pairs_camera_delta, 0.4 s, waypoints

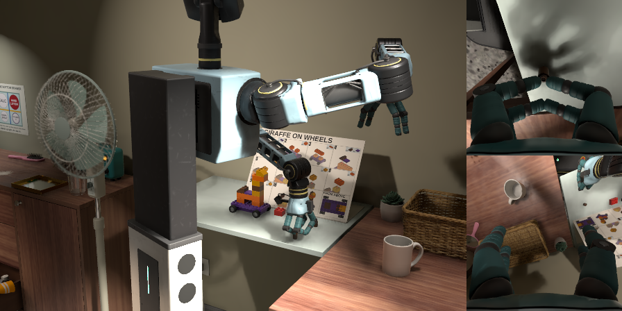R 437 -85 1599, 0 97 26, -64 -20 75, 112, tips 19 -66 131, 19 66 131, -19 66 131, -19 -66 131. L 217 258 1745, 8 98 19, 63 -20 75, 5, tips 19 10 110, 19 -12 110, -19 -5 108, -19 6 108. Base. Camera 721, 0 -97 -26

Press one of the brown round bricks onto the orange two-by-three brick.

R: position x=+0 y=+0 z=+0 rotation rx=+0.0 ry=+0.0 rz=-0.1 | L: position x=-52 y=-140 z=+65 rotation rx=+0.1 ry=-3.0 rz=-0.9 grip=-5 thumb thumb_x=+0 thumb_y=-6 thumb_z=-4 index index_x=+0 index_y=+10 index_z=-7 middle middle_x=+0 middle_y=+5 middle_z=-4 ring ring_x=+0 ring_y=-5 ring_z=-4 | base forward=+0 left=+0 turn_left=+0.0
